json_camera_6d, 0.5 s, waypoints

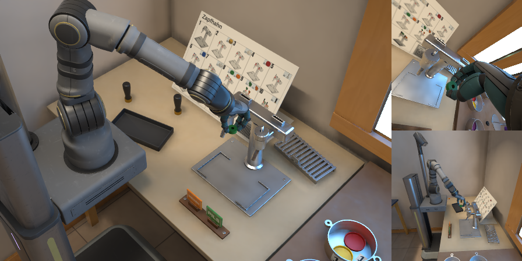R 98 -8 1263, -5 70 72, 89 -29 35, 20, tips 13 22 105, 20 54 106, 6 54 105. Base. Camera 1198, 1 -68 -73
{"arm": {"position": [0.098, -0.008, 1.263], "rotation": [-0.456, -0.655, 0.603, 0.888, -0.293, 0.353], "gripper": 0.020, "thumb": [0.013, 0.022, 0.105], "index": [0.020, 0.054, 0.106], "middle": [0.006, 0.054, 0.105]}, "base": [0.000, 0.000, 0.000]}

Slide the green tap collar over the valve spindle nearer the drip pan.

{"arm": {"position": [0.092, -0.091, 1.310], "rotation": [-0.429, -0.664, 0.612, 0.903, -0.308, 0.300], "gripper": 0.005, "thumb": [0.014, 0.029, 0.103], "index": [0.019, 0.050, 0.105], "middle": [0.006, 0.051, 0.104]}, "base": [0.000, 0.000, 0.000]}
